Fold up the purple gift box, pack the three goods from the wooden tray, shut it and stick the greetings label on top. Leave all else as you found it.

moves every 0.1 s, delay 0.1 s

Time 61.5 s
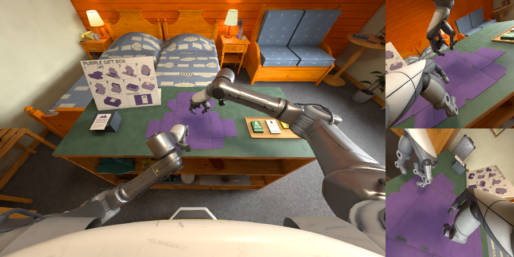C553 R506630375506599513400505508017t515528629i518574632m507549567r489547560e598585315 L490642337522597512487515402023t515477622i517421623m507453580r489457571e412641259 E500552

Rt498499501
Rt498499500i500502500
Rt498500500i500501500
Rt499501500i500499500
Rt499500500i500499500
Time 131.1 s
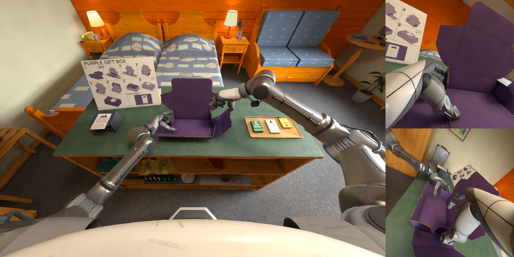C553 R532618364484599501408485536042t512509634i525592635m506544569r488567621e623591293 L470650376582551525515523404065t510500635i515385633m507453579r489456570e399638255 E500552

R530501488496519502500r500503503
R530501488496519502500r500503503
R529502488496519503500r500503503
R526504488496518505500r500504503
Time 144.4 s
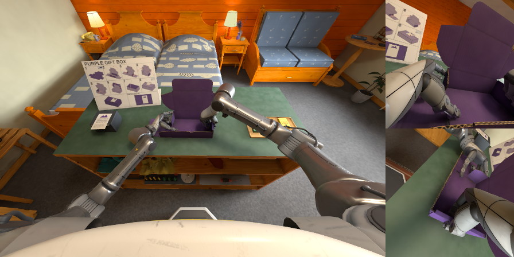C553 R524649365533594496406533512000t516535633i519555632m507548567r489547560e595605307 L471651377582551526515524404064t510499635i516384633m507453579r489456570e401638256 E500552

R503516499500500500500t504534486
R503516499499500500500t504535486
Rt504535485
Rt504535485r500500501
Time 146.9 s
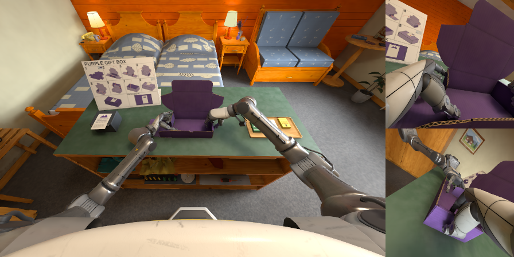C553 R522648365478597504403477512014t515527634i517568635m507547570r489544567e605617289 L470651377582550526516524404063t510499635i516386633m507453579r489456570e400639256 E500552

R499515499498500495500t501504500
Rm500498508
Rt501504499m500498509
Rm500498510
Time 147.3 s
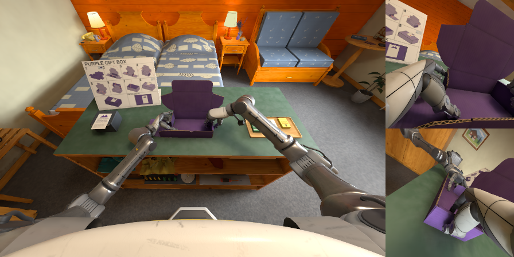C553 R523648365482598504402482513012t515528634i517568635m507546570r489544567e605616291 L471651377582550526516524404063t510499635i516386633m507453579r489456570e400638256 E500552

Rm500499511
R500512499
R499500499t501504499m499500512
R499485499
R497468500m499502510e497488516
R494457502499500498500m500502502
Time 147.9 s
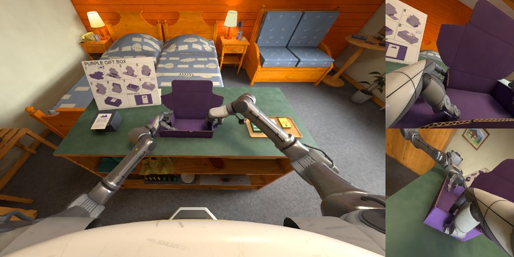C553 R523645365483598503402482513011t515530634i517568635m507545580r489544567e605614291 L470650376582551526515524404064t510500635i516387633m507453579r489456570e400638256 E500552

R482466508499499493500m500502496
R469483515498498487500
R464501519498498485500t500499500i500501500m500500498r500500502 Lt499506499
R467513518498499486500t500498501i500503501r500500503
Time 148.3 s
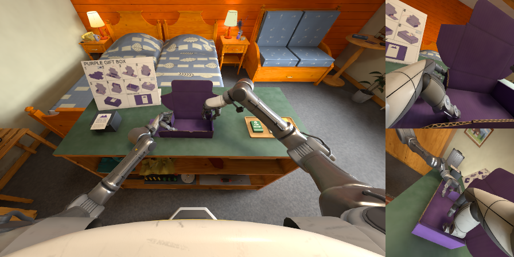C553 R517632368492600501401492512009t516532633i517568635m507548578r489544567e600607301 L470650376582551526515524404064t510500635i516387633m507453579r489456570e400638255 E500552

R480530511499500491500m500499501
R492544503m500499501r500499502
R499546499
R500538499501500500500i499501500m500500501
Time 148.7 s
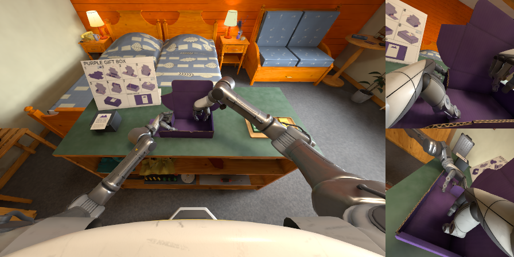C553 R509643372505600498401505511012t515530634i517570636m507547579r489544570e590606308 L471650376582551526516524404064t510500635i516387634m507453579r489456570e401638254 E500552

R499530499
R499523499 L498511498
R499514499
Ri500503500
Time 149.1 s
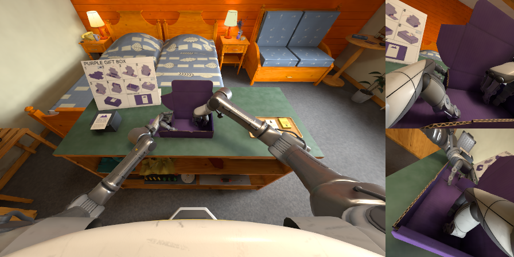C553 R508654373504600499401504511012t515530634i516569635m507547580r489543571e587610305 L471650376582551526515524404064t510499635i516386633m507453579r489456570e400638255 E500552

hold
Ri500504501
Ri499505502 L497509499
R502511498 L491501500503502503500
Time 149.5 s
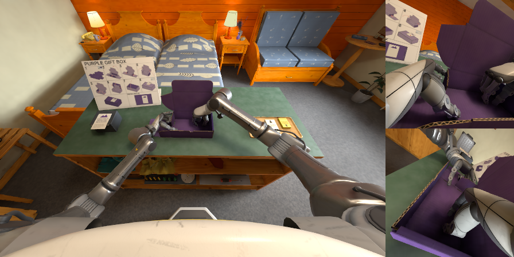C553 R508654374503600500401503511012t515530634i517569634m507547580r489543571e587611306 L471650376582551526515524404063t510499635i516386633m507453579r489456570e400638255 E500552

Ri499506502 L483492501504503505500
Ri499507502 L473486500506507508500t499504499i500505502
L468484498506510511500t500502499m500500501r500501502
Ri499509503 L466486497506511512500t500502500i500502501
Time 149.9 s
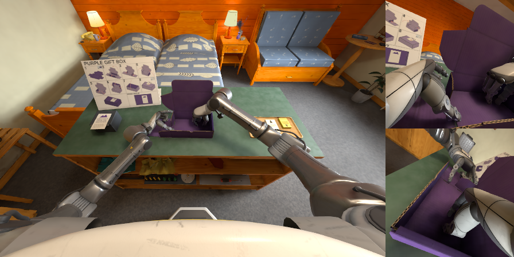C553 R508654373503600500401503511011t515530634i517568634m507547580r489543571e588611305 L465647376580555524509528404068t509505634i517389634m507453579r489456570e391633257 E500552

L469488497505510511500r500500501
Ri498510503 L480493498503507507500
Ri498511502 L491498499
L499501499
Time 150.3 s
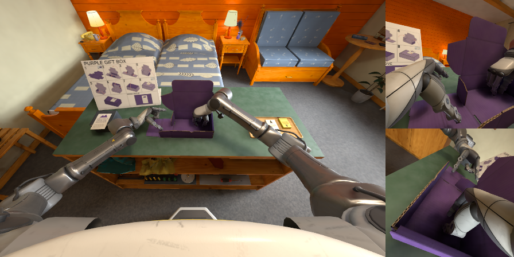C553 R509654373503600500401503511011t515530634i517568635m507547580r489543571e588611305 L453643375574565518493535406069t509507634i516391635m507453580r489457571e372615263 E500552

Ri498512502
hold
Ri498512502 Le506502509
Ri498513502 Le513512504
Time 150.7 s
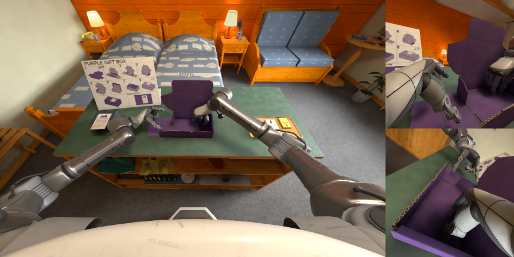C553 R508654373503600500401503511012t515530634i517569635m507547580r489543571e588611305 L453643375574565518492534406069t509507634i516391635m507453580r489457571e371614263 E500552

Le520520501
Le525524499
Ri497514502 Le529525500
Le523517503
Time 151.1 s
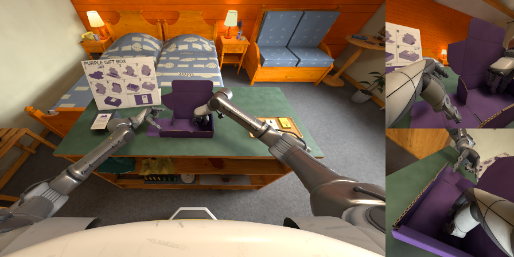C553 R509654373503600500401503511012t515530634i517570635m507547580r489543571e588611305 L453643375574565517492534406069t509507634i516391635m507453580r489457571e377622260 E500552

Ri497514502
Ri498515502
hold
hold
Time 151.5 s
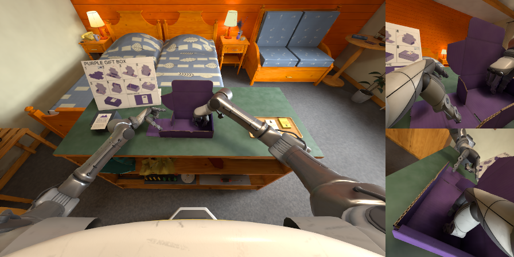C553 R509654373503600500401503510012t515530634i516570635m507547580r489543571e588611305 L453643375574565517492534406069t509507634i516391635m507453580r489457571e382627258 E500552

Ri497516502 L501497495501504505500t500499500
L504492490503509510500t501495500i500504500
L505490487505512513500t501492500i499507500
Ri497517502 L506491486505512513500t502491500i500509500
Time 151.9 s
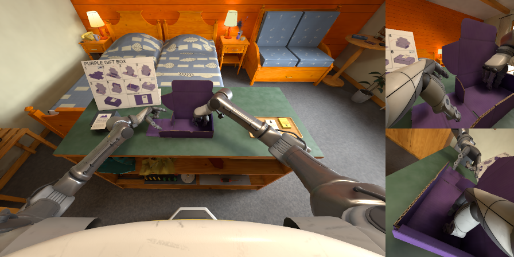C553 R509654373503600500401503510012t515530634i516570635m507547580r489543571e588611305 L454641372569571514481536409063t510503634i516395636m507453580r489457571e379624259 E500552

L507490485505513514500t502490499i500509500
L507490485505513514500t502490495i500510496
Ri497518502 L506493484505513513500t502490492i500511492
L506496483504512513500t502491490i500510490
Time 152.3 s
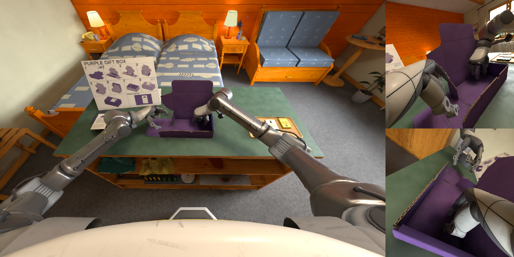C553 R509654373503600500401503510012t515530634i516570635m507547580r489543571e588611305 L457636366555583509458537417043t512489631i516408633m507453580r489457571e373616263 E500552

L507500481504513514500t502491493i500509492
L507502480505513514500t501497497i500504496
Ri497519502 L506503479505513513500t500499499i500504499
L506504479504512513500
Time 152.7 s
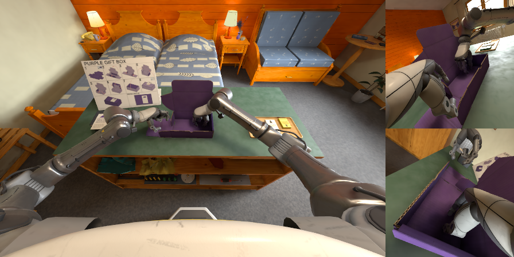C553 R509654373503600500401503510012t515530634i516570635m507547580r489543571e588611305 L459636358539592507437532429029t514481623i516419624m507453580r489457571e368610267 E500552

L506509481504512514500
L507515484505513513500t500497500
Ri497519502 L508525492504512512500t500500501i500501499
Ri497520502 L507532499503511510500t500497500i501505499m500500499r500500499
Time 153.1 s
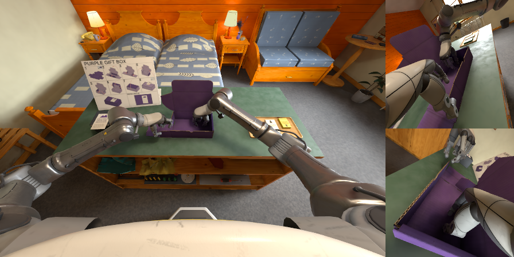C553 R509654373503600500401503510013t515530634i516571635m507547580r489543571e588611305 L461641351522597508421523443027t515480623i517421624m507453580r489457571e367606270 E500552

L505523503502513506500t500500499i500500499m499500500r500500501
L502509504501517503500t501497499i500499500m500500501r500500501
L499502505500519501500t500496499i500503499m500500501r500500499
L499500506500519500500t500498500i500499501m500500501r500500499
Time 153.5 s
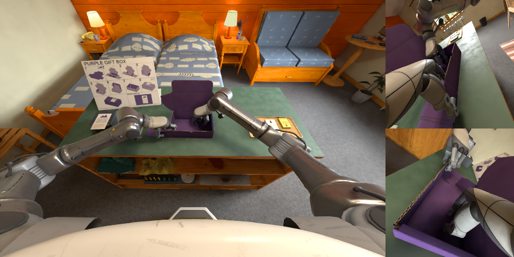C553 R509654373503600500401503510013t515530634i516571635m507547580r489543571e588611305 L463648352515599507409517462025t515478622i517422623m507453580r489457572e369603276 E500552

L499499506499519499500
L501499506499519499500t500501500r500500501
L502499509499517500500
L505499512500515500500
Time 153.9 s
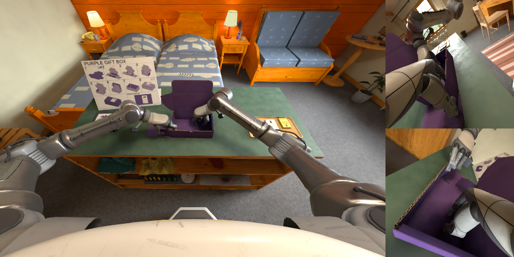C553 R509654373503600500401503510013t515530634i516571635m507547580r489543571e588611305 L464648354517599502402517488024t515477622i517421624m506453580r489457571e369595286 E500552

L508499514500509500500
L511500514
L514500513t500499500
L518500512
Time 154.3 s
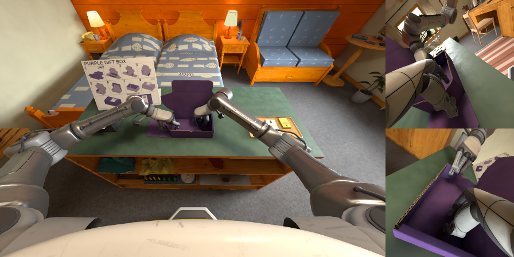C553 R509654373503600500401503510013t515530634i516571635m507547580r489543571e588611305 L467647359517599500401517498025t515478622i517421624m506453580r489456572e375594294 E500552

L520501508
L522501503
L522501497t500498500
L521501493
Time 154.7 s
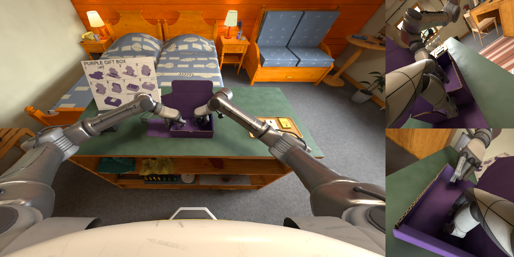C553 R509654373503600500401503510013t515530634i516571635m507547580r489543571e588611305 L476647362517599500401517498025t515478622i517421624m506453580r489456572e382596299 E500552

L517502490
L513502489
Ri497520502 L508502490
L505500492500500499500t501498500
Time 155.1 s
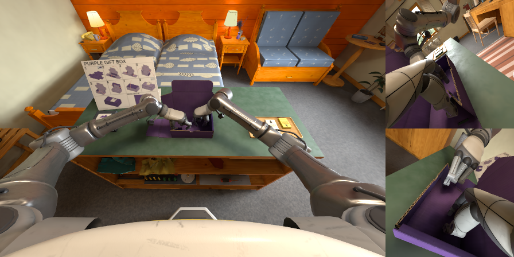C553 R509654373503600500401503510013t515530634i516571635m507547580r489543571e588611305 L483647358517599500401517498025t515478622i517421624m506453580r489456572e384598300 E500552

L503488498
L499476504
L489472509
L477478511500499501500
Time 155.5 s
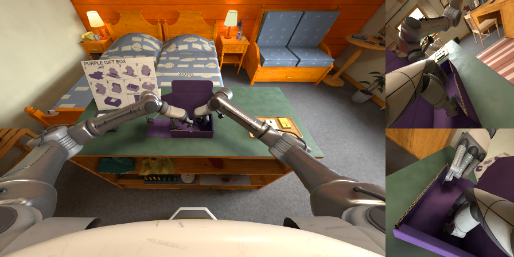C553 R509654373503600500401503510013t515530634i516571635m507547580r489543571e588611305 L484640358518598501402518498023t515476622i517421624m506453580r489456572e384596301 E500552

L463489511500498501500
L453499511499497502500t500501500
Ri496520502 L448506511
L449508511498498501500
